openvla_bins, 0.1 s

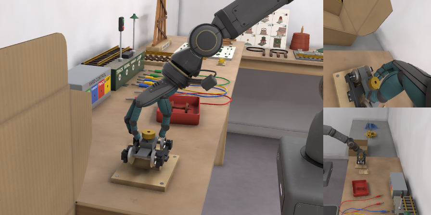R -25 52 791, -4 94 34, -98 3 -20, 38, tips 13 14 105, 18 65 105, 4 65 105. Base. Camera 404, 5 -94 -34

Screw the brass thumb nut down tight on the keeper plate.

128 128 128 129 102 119 123 128 128 128 128 128 128 128 128 128 128 128 128
